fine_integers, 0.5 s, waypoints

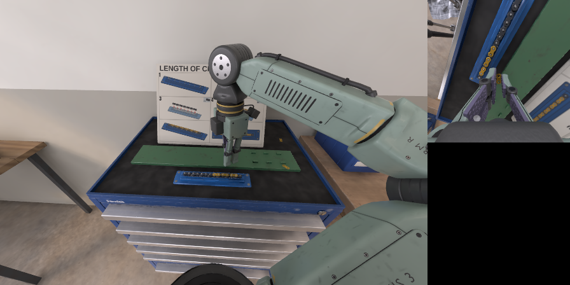R 556 -54 60, -2 -5 -100, 91 41 -4, 9. Base. Head -1 37. Camera 243 -2 353, 80 -2 -60, -2 -100 0
55573,-5408,6039,16986,26347,-816,938,0,0,0,-201,6483

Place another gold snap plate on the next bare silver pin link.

52656,521,4990,22771,21894,-1001,0,-1,22,0,-209,6482
